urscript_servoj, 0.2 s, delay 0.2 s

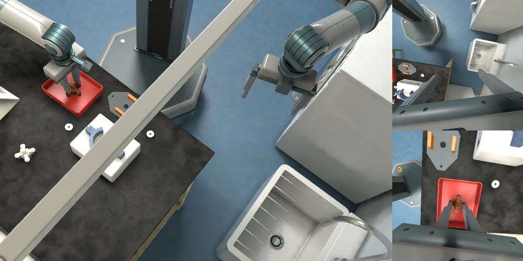R joints 77 32 -97 112 -106 82 11, 523 -114 47, 0 0 -100, 95 -32 0, 34. L joints 113 74 -95 107 -79 104 -146, 503 488 335, 1 0 -100, 0 100 0, 128. Torso joints 759. Camera 1070 331 1282, -40 0 -92, -30 94 13
servoj([1.3429, 0.5561, -1.6860, 1.9530, -1.8468, 1.4301, 0.1856]) # right
rq_move(187) # right
servoj([1.9661, 1.2905, -1.6619, 1.8651, -1.3847, 1.8075, -2.5494]) # left
rq_move(0) # left
set_torso([0.759])

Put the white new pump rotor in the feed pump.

servoj([1.3981, 0.5636, -1.6465, 1.9596, -1.7747, 1.4754, 0.1950]) # right
